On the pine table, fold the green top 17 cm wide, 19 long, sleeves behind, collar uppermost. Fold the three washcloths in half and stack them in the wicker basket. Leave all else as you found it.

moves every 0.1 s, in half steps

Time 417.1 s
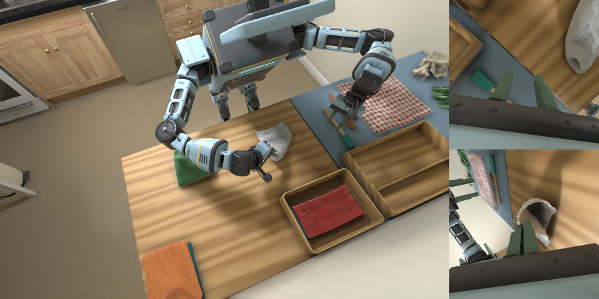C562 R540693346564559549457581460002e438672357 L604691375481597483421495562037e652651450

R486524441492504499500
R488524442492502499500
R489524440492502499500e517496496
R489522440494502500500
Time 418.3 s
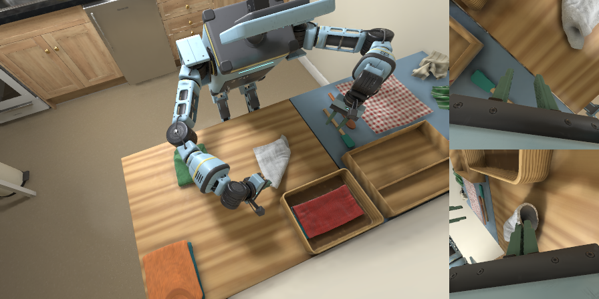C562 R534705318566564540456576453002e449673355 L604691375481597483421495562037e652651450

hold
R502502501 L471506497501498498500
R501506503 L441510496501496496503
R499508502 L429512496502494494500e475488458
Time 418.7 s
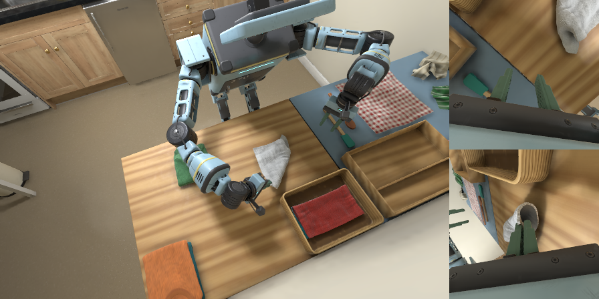C562 R535705318566564540456576453002e449674356 L596692374483597484420496560040e650650447

R500508500 L431512495504494495500e474486456
R502506501 L431510495503494497500e471492452
R502506501 L429510494501494496500e468492451
R499506502 L429510496501494496500e465490452
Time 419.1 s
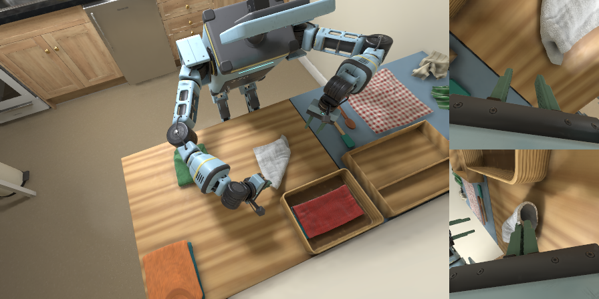C562 R535707318566563540456576453002e449674356 L581695373487598485417498556040e644648437

R499508502 L431512497504494495500
L433512495504494495500
L431510495501494496500
L431512497503494497500
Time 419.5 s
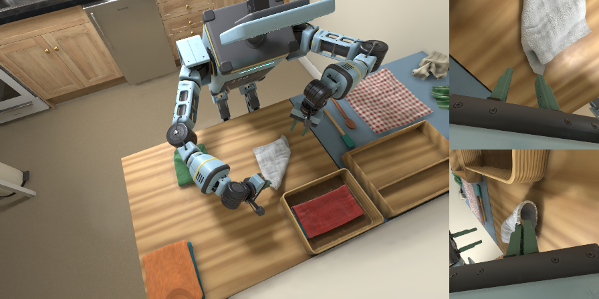C562 R535708318566563540456576453002e448675356 L566697372491599487415499552040e635647426

L431512495503496497500
L433516491501496496500e448496456
L435522490e451496461
L436524488500498500500
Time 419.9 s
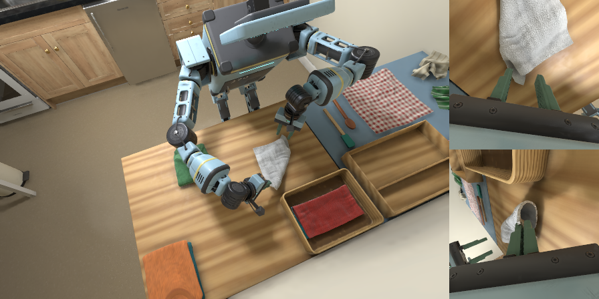C562 R535708318566563540456576453002e448675356 L554701371493599488413500550040e624646417

L436524488499498502500
L436524488499496502500
L436524488
L435526490500498500500
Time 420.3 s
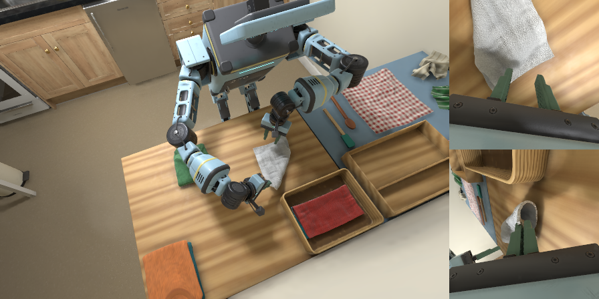C562 R535708318566564540456576453002e448675356 L540706368493599488412500548040e613649409

L436524488500498500500e440506472
L436524488500498500500
L440522489498496499500
L462516494
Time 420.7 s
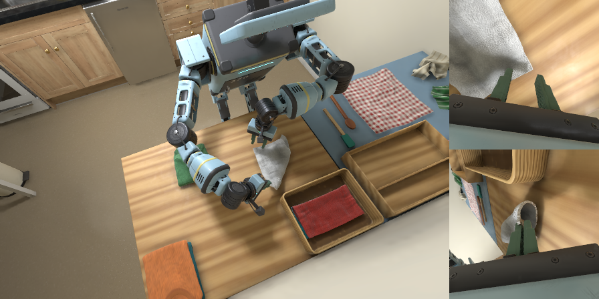C562 R535708318566563540456576453002e449675356 L525712366494599487411500546040e600651404

hold
hold
hold
L498512499
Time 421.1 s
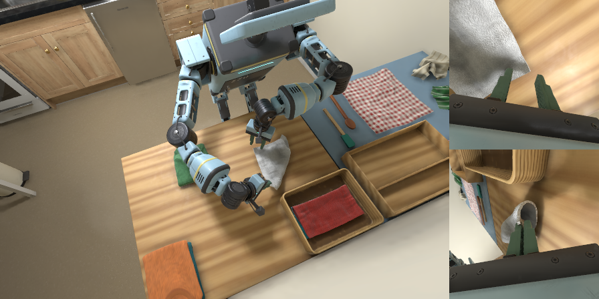C562 R535708318566563540456576453002e449675356 L525712365494599487411500546040e599651403

L496522499
L497528497
L499528497
L499526497
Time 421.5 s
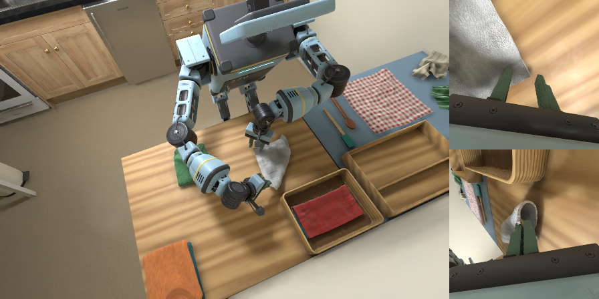C562 R535708318566563540456576453002e448675356 L524717365494599487411500546040e598655403

L498524499
L500522500
L502520501500500500492
L504514500
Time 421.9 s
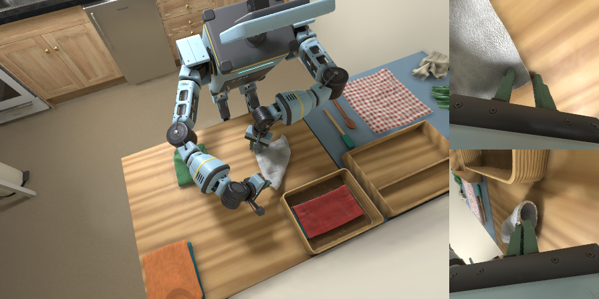C562 R535708318566563540456576453002e448675356 L524722365494599487411500546032e598657403

L505506498500500500490
L507502498
L507502498502500501490
L508502497
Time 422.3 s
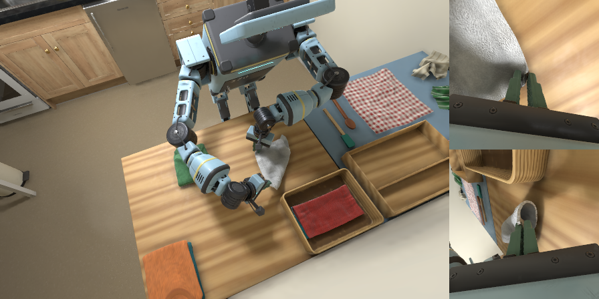C562 R535708318566563540456576453002e448675356 L525722364493599488411500546012e599658403

L505502498500500500494
L505502498500500500494
L504502500
L504502500
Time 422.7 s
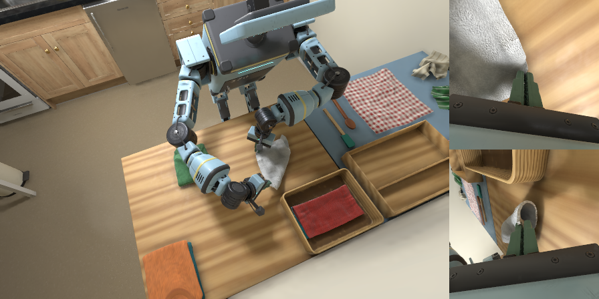C562 R535708318566563540456576453002e448675356 L526722364493599488411500546003e600658403

hold
hold
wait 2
R500488500497504501500 L510482502497506501500e515480506
R498474499496508500500 L520462504497512503500
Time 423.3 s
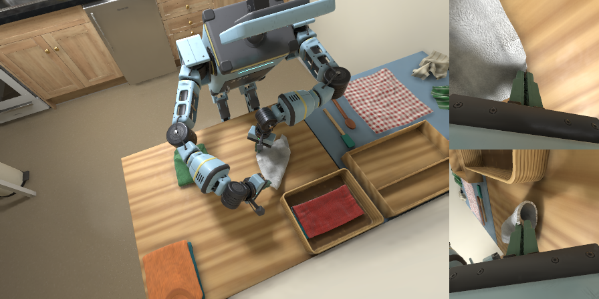C562 R535707318566564540455576453002e448674356 L527722364493599488411500546003e601657404

R496466499496510500500 L526450504497514503495
R498468499496510500500 L526452504495514502500
R498466499497512501500 L536452501495518502500
R497464501497516501500 L548452499493520502500
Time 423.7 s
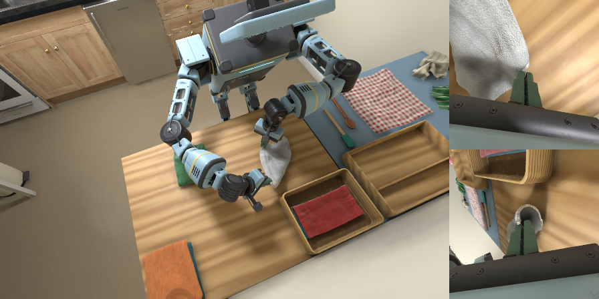C562 R534700318569565531451574455002e443672356 L534711365489598484418500557002e609651407

R499464502497516501500e469476503 L554454500493522502500
R499464502495516502500e468474505 L551454501494522500500
R497464501497518503500 L551454501494522500500
R497462501497518503500e484488502 L552454499491522501500e547478533
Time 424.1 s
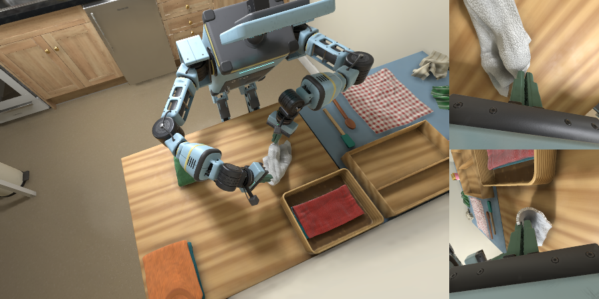C562 R534693319571567522445572458002e436667357 L543702365487597482427503568002e620648413

R497464501497516503500e478482507 L554454500491522501500
R498466499495516502500e479474505 L553454497491522501500
R499466497497516501500e483474504 L548458487492522499500
R502466494497518501500 L544458474491522496500
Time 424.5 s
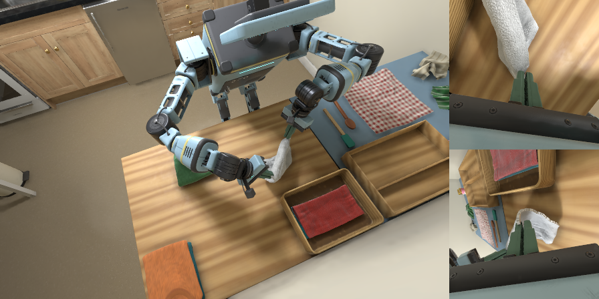C562 R534684319572568510438570465002e433662358 L556691363482596477440508580002e629645420

R504468491497518501500 L543460467489520496500
R505470493497516503500 L544462465489520496500
R505468493497516503500 L542460465489520496500
R505470493497518501500 L541460467489520496500
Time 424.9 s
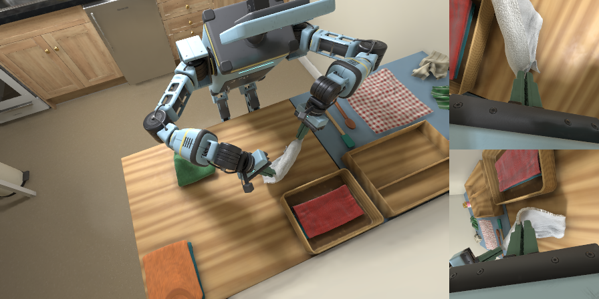C562 R535677317572570500433569471002e432658358 L565682356481594473454516587002e631643423

R503470493497518501500 L543460467489520496500
R502470494497516503500 L544460465489520496500
R503468493497516503500 L540460458487520495500
R505468491499518504500 L539460449488518493500e491484496
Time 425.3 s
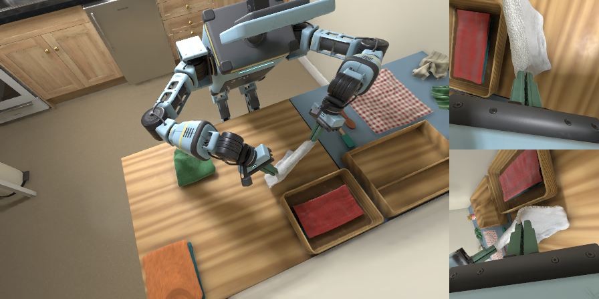C562 R535671316570570489429567478002e432654358 L574673348480592467468525591002e632642424

R504468491499518504500 L539462444488516491500
R504468491499516504500 L540462442488516493500
R504470491499516502500 L540462442488516493500
R503472493499516502500 L536464445488514493500
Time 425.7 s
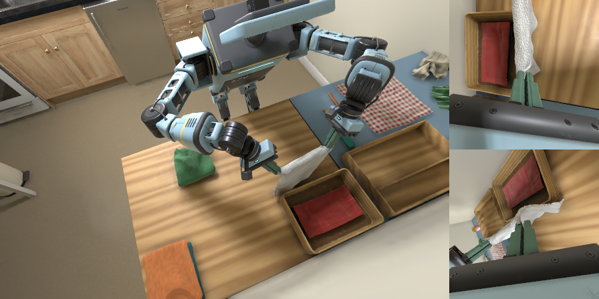C562 R536664314567572480426566487002e434649358 L582665336480590462480534592002e628639422

R501482496e503476503 L524476466491508495500
R499494497499504502500e502490501
Re500500500
R498500499
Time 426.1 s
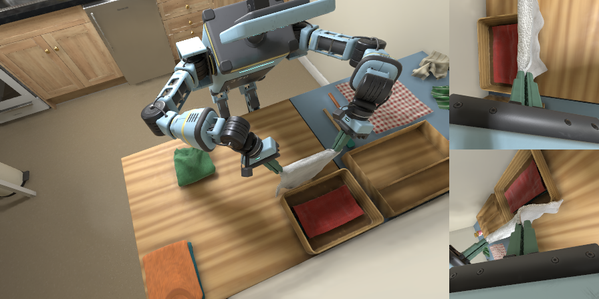C562 R537661313565572477425565490002e434646358 L585661332480589459484538591002e626638420

L502504501
hold
hold
hold
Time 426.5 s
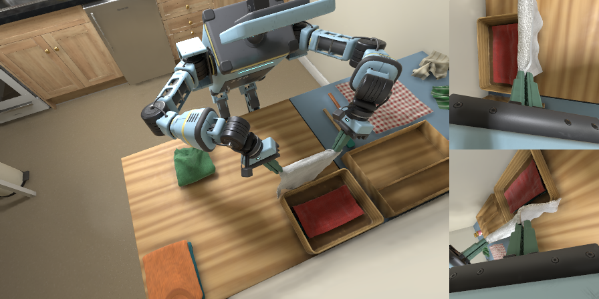C562 R537662313565572477425565490002e434646358 L585662332480589460484538591002e626639420

hold
hold
hold
hold
